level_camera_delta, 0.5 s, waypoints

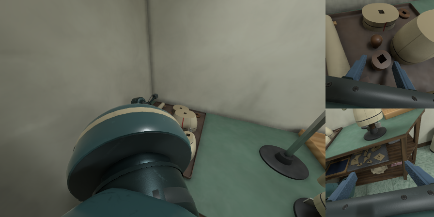R 372 406 -300, 33 42 85, 91 9 -40, 110. L -1 444 592, 62 69 37, 51 0 -86, 59. Base. Head 72 33. Camera 1214, 0 54 84, 100 0 0

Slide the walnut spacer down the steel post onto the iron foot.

L507509504500500500460 B500500500
